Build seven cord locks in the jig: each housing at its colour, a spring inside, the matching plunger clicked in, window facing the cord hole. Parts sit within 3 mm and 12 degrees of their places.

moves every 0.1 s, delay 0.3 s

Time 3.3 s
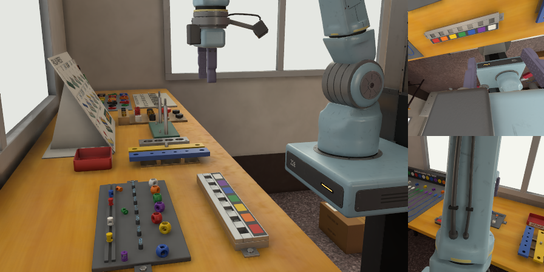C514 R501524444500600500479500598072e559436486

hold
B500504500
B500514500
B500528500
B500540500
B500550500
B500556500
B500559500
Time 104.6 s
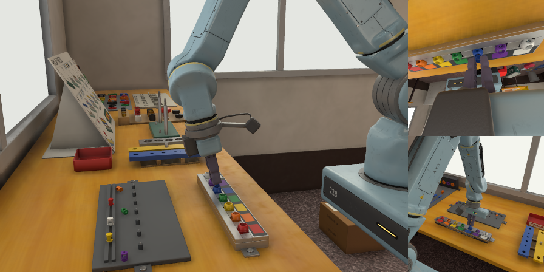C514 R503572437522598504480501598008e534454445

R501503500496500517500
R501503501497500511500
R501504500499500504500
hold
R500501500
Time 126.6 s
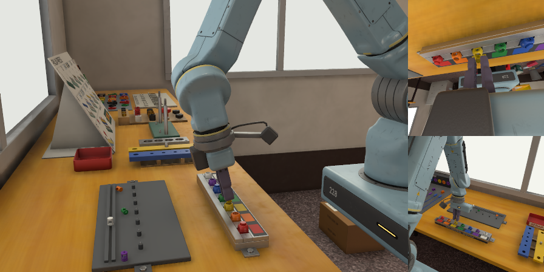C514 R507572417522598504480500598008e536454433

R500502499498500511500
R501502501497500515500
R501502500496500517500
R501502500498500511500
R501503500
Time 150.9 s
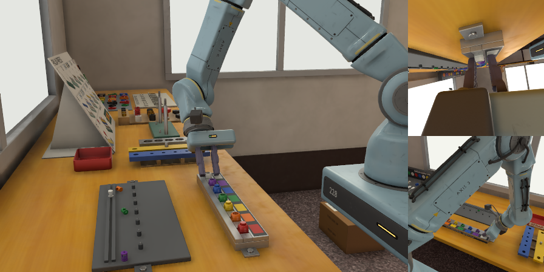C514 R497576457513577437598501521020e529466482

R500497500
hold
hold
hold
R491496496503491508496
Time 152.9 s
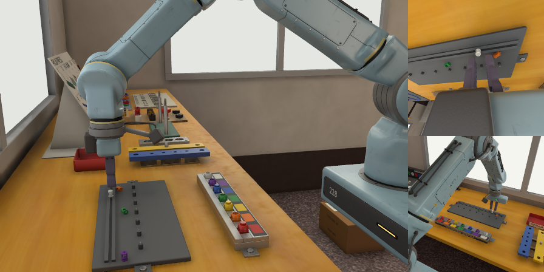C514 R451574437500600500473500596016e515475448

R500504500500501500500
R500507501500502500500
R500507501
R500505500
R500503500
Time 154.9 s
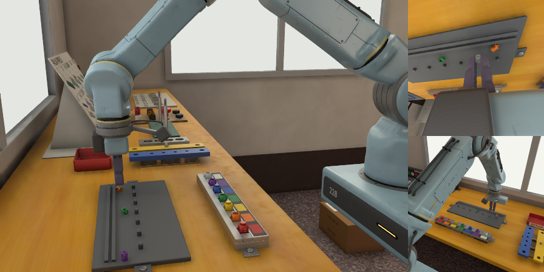C514 R457572439502600501475500597008e517472449

R548496522502501494500
R547497522501501494500
R543499520501501493500
R538500518502501494500
R528504513502501495500
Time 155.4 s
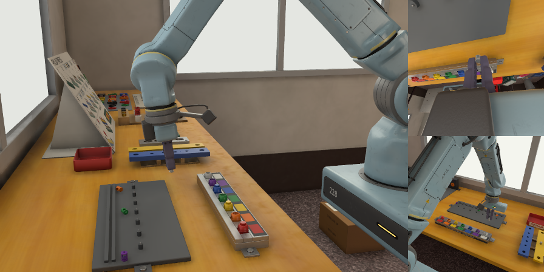C514 R485569452514599503477500597008e531457454

R519506508501500495500
R510507504
R503506501
R500505500
hold
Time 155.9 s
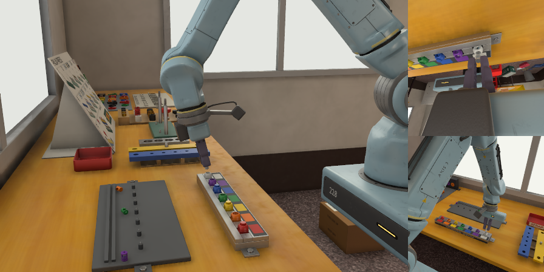C514 R499571458523597505478500598008e534455456

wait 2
R500500500500501500500
R500501500500502501500
R500502500
R499503500500500501500
R499502500499500505500
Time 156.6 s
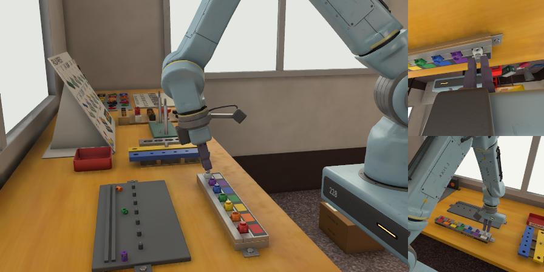C514 R499572458523597505479500598008e533456456

R500501500498500510500
R501501500497500515500
R501503500496500517500
R501504500497500512500
R501504500
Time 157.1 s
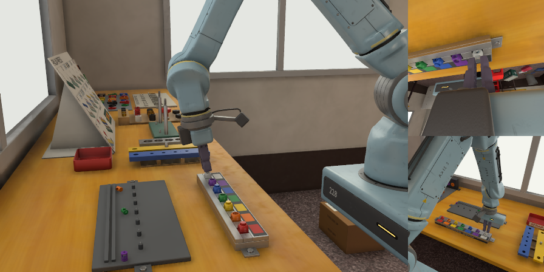C514 R498573458515599503480500598008e534454457

R500503500
hold
hold
hold
hold
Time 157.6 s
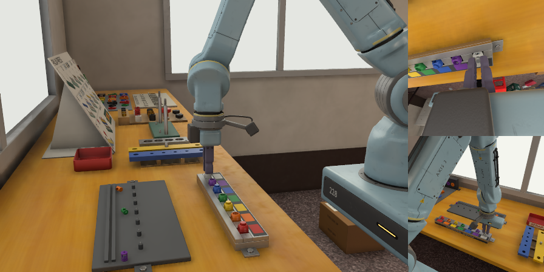C514 R499574458498600500480500598008e538452459

hold
R500498500
R500494500500500500500
R500491500
R499490500
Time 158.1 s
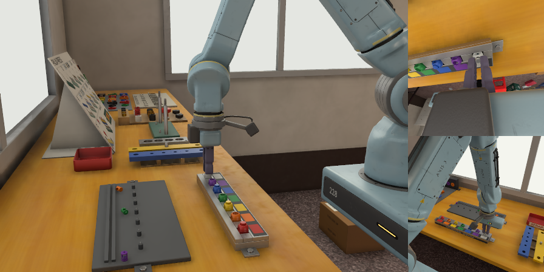C514 R499574458499600500480500598008e538452459

R493492501501500496500
R487494503502500493500
R481498505502500490500
R479499506502500489500
R482501505502500490500e481516503
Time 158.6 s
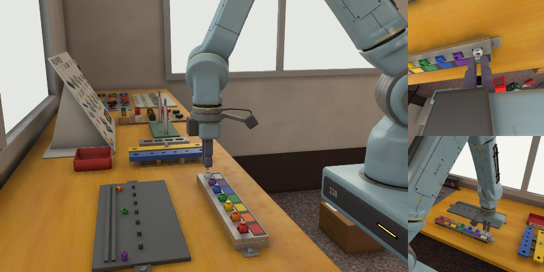C514 R498570458500600500480500598008e540450459

R488502503502500492500
R494502502501500495500
hold
hold
hold
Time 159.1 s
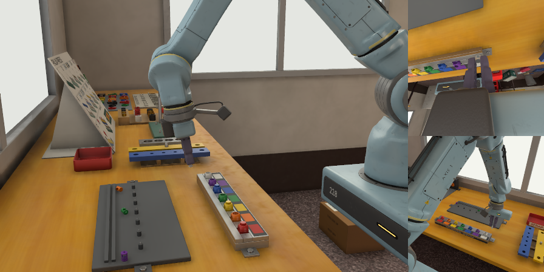C514 R489570461518598504480500598008e531457459

R506499498
R513498496501500499500
R519498495
R521500495500499498500
R518501496
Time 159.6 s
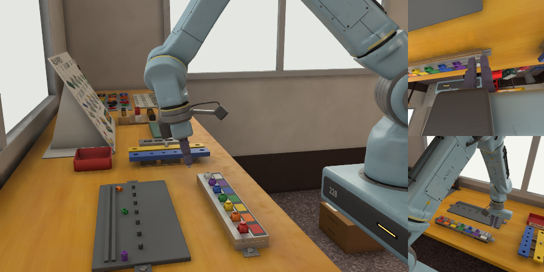C514 R490570461520598504480500598008e532457459

R511503497
R506505498500500499500
R502506499
hold
R500502500
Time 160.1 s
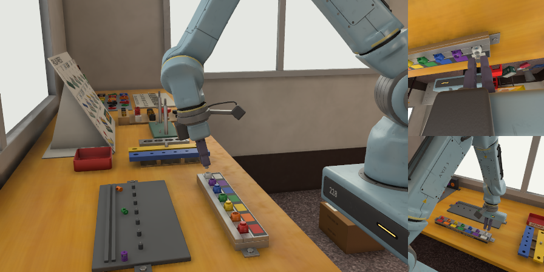C514 R498570458522597505479500598008e534455457

hold
hold
hold
R500501500
R500502500
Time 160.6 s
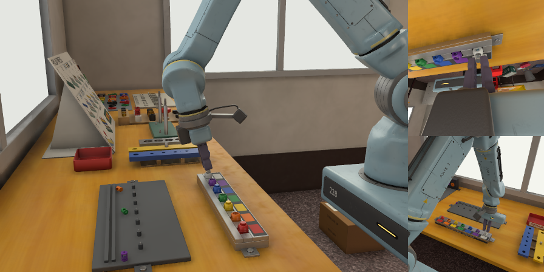C514 R499572458523597505479500598008e533456457

R500503500500500501500
R500502500499500505500
R500501500498500511500
R500502501497500515500
R501503500496500516500
R501503500497500511500
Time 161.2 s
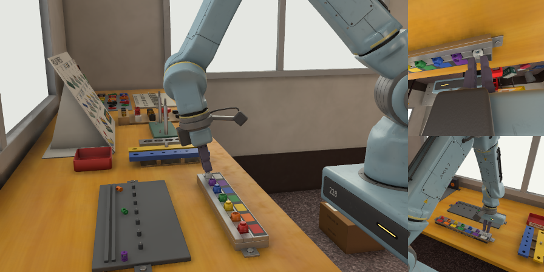C514 R499573458520598504479500598008e533455458

R501504500
hold
hold
hold
R500499500500500500500
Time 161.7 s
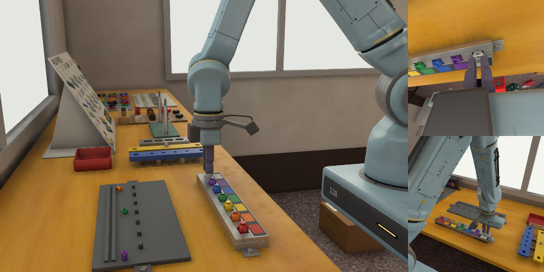C514 R499574458499600500479500598008e538452460

R500496500
hold
R499500500
R499504500
R500505500
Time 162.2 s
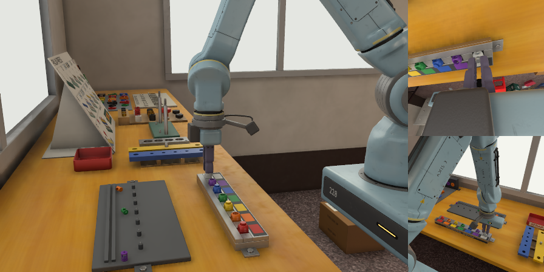C514 R499573458498600500479500598008e539451460

hold
hold
R500499500
R500496500
hold
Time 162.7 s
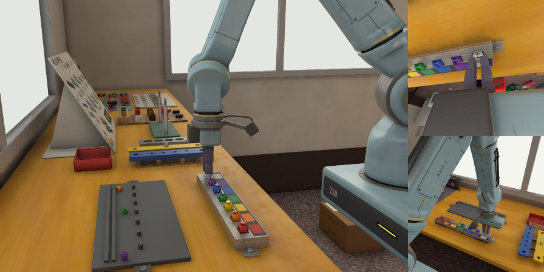C514 R499574458498600500479500598008e538452460

R500500500
R500504500
R501505500
hold
hold
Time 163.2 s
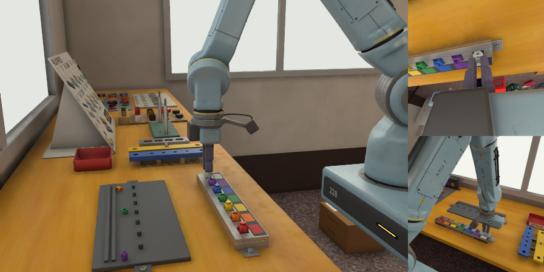C514 R499574458499600500479500598008e538451460

R500498500
R500494500
R500491500
R499491500
R493492502501500496500
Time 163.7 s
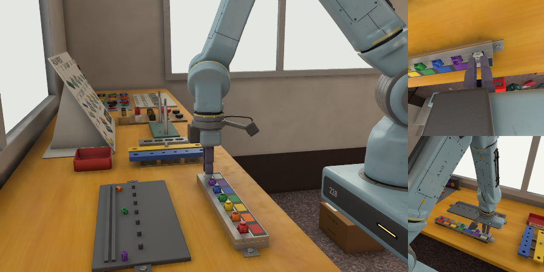C514 R499574458499600500479500598008e539451460

R487494503502500493500
R481497505502500490500
R479499506502500489500
R482501505502500490500
R488502503502500492500
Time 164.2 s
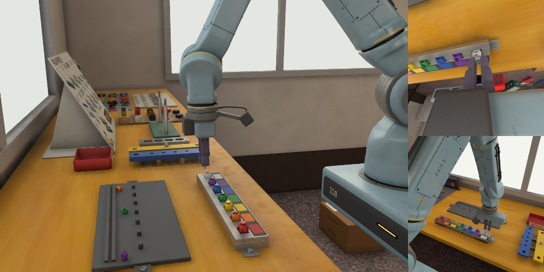C514 R495570459506600501479500598008e537453460

R494502501502500495500
hold
hold
hold
R492497495499500502500
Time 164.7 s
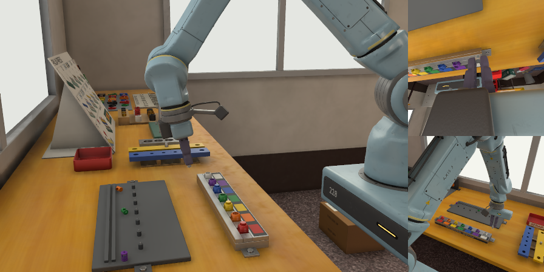C514 R488570461520598504479500598008e530458459

R484494490499500503500
R474495483499500504500
R466499478499500505500
R463502476499500505500
R462503476499500506500
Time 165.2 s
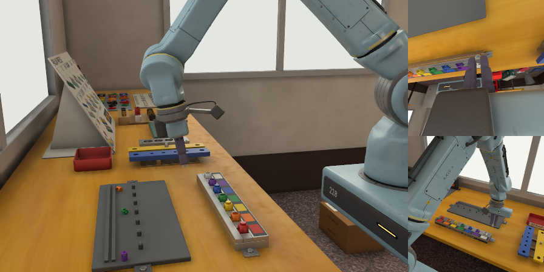C514 R485569459518598504479500598008e530458458

R462504476499500506500
R464506476498500505500
R467508478498500505500
R471508481499500506500
R478509486499500505500
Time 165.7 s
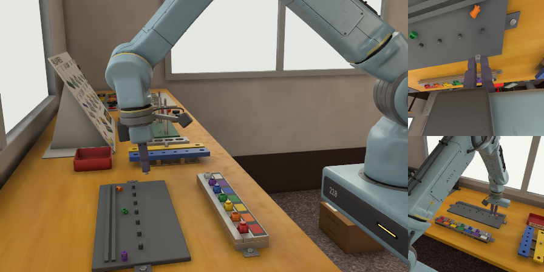C514 R463570445507600502479500598008e520468451

R486509491499501504500
R493509496
R499508499500500501500
R500506501
R500504500
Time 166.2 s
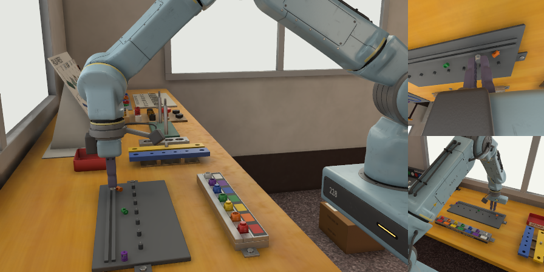C514 R451574437500600500480500598008e516474448

hold
hold
hold
R500500500500500500510
R500500500500500500507
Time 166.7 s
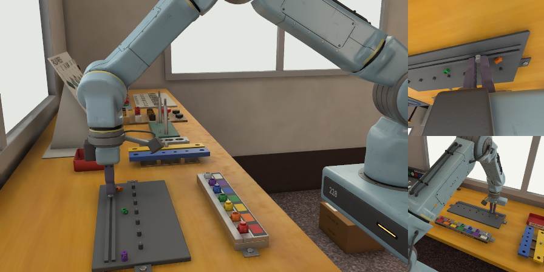C514 R451577437499600500479500598008e515476448

hold
hold
R500498500
R500494500
R505491502497506499506
R513489505493517498500
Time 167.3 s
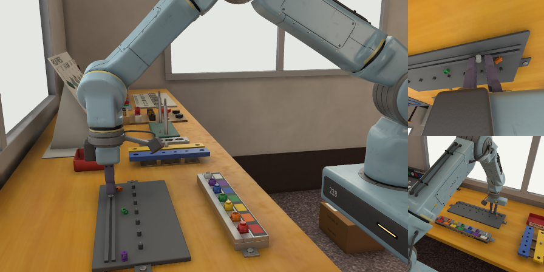C514 R451577437499600500480500598015e515476448

R525489512489527495500
R537490517486534492500
R543492520485536490500
R546493521485537487500
R547495521485537484500
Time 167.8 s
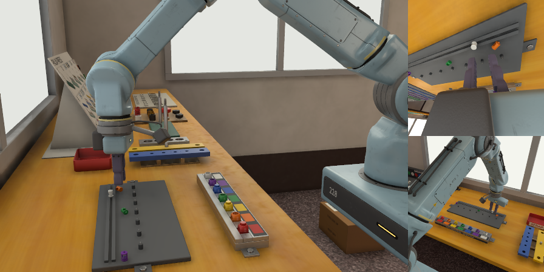C514 R457572440501600490503510599021e519470453

R546497520486536483500
R544499520487534480500
R541501518487533478500e511499530
R533503515488531477500
R524505511490526479500
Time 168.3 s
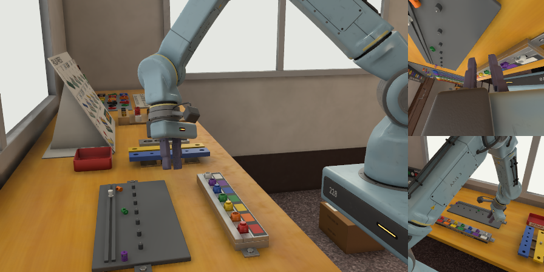C514 R481569450508591460568524569021e530461470

R513506506493517485500
R505503502497507493500
hold
R500500500
hold
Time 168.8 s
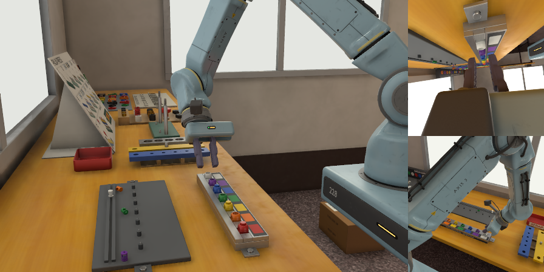C514 R497571457512577437598501521021e532463482

hold
R500504500
R500509500
R500511500
R501511501
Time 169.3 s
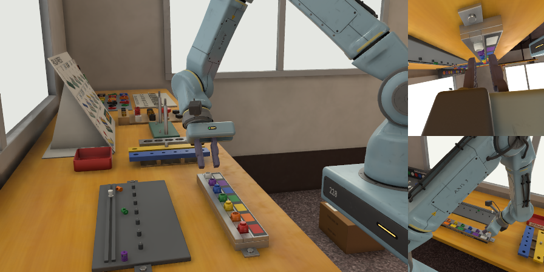C514 R497571457513577437598501521021e532463482

R501507501
hold
hold
R500500500500500500490
hold
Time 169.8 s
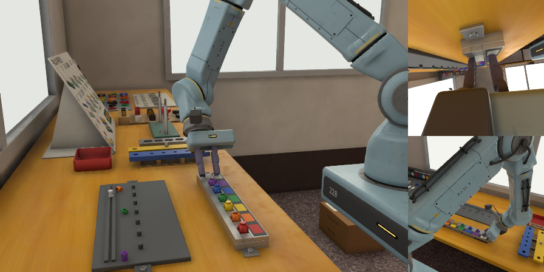C514 R497576457513577437598501521021e529466483

hold
hold
R500500500500500500496
R500500500500500500496
R500500500500500500504
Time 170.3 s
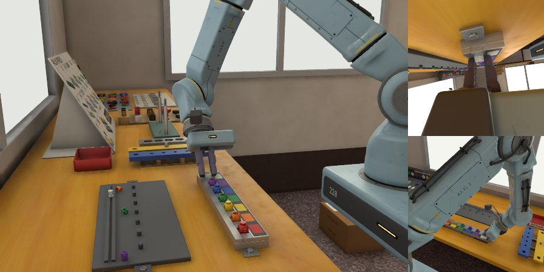C514 R497576457513577437598501521014e529466483

hold
hold
hold
hold
R500495500
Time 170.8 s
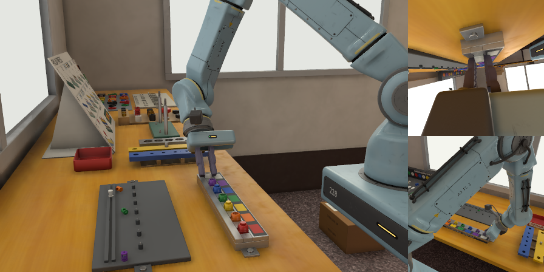C514 R497576457513577437598501521014e529466483

R500489499
R500483499
R500481500502500500500
R501488500514500503500
R501497499527500506500e515474458
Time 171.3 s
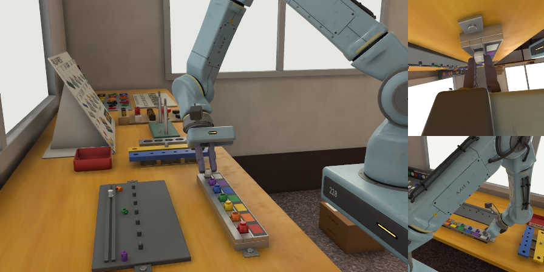C514 R497573457513577437598501521014e531464482

R500501498532500507500
R499502500528500506500
R499501499526500506500
R500501499525500506500e507492455
R500501499523500505500
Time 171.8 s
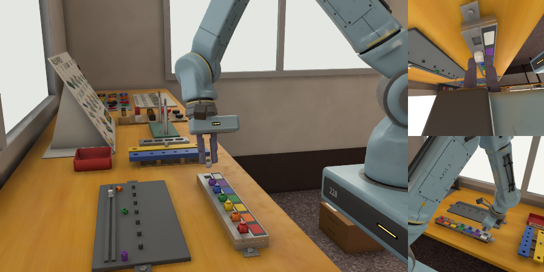C514 R497569457506595469598500521014e537454466

R500502501521500505500e503500457
R500502499520500504500e503503456
R500501500516500503500
R500500499503500500500
R500499501488500497500
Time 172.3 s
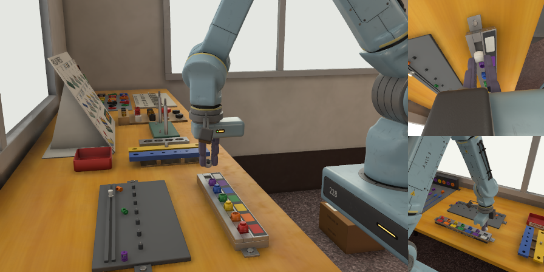C514 R497570457496599515598501521014e540451438

R500499503481501496500e497495547
R500499500479500496500e497499544
R500498499475500495500e494503544
R500498501472500494500e491508543
R500498500469500493500e486514540
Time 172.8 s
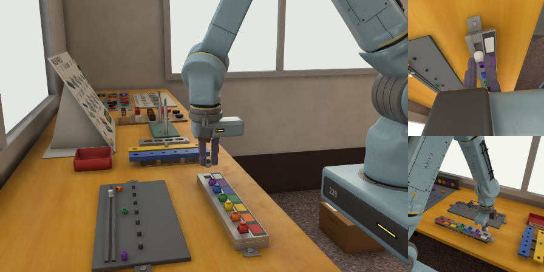C514 R497570457500600498598500521014e540450449

R499498500465500492500e482522544
R498498501462500492500
R499498502460500492500
R500497502460500492500
R499495502460500492500
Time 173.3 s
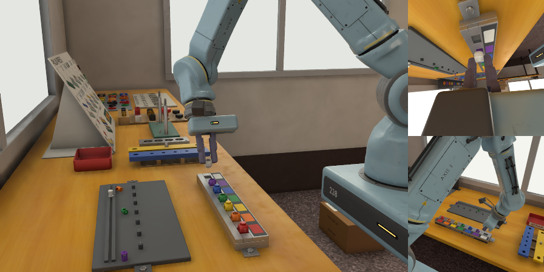C514 R497569457512582444598500521014e532459472

R499496502474500494500
R500501501502500500500
R501504497525500506500
R501503497533500508500
R500501500528501506500
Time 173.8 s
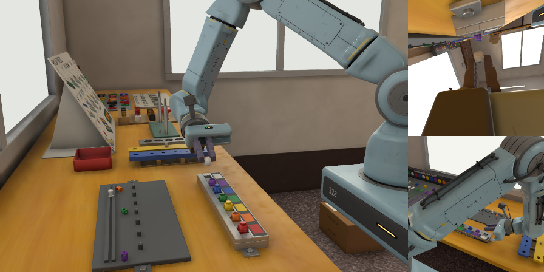C514 R497567458519543412598500521014e527476494

R500500501515501503500
R500500501
R500500500
hold
hold
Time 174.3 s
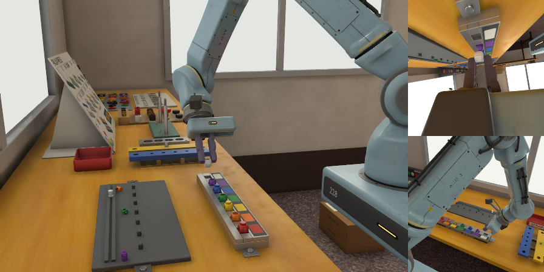C514 R497568458512577437598501520014e531461475

R500501499515499503500
R501502498531499506500e515475453
R501502497535500508500
R500502501532500507500
R500501500529500506500e512490453
R500501499526500506500e510494459
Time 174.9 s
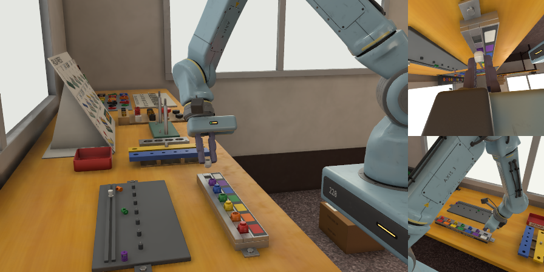C514 R497569457510589456598500521014e534455465

R499501500523500506500e506499458
R499501500521500505500e504503454
R500501500519500504500e504506454
R500501500506500501500
R500500500490500498500e498496526
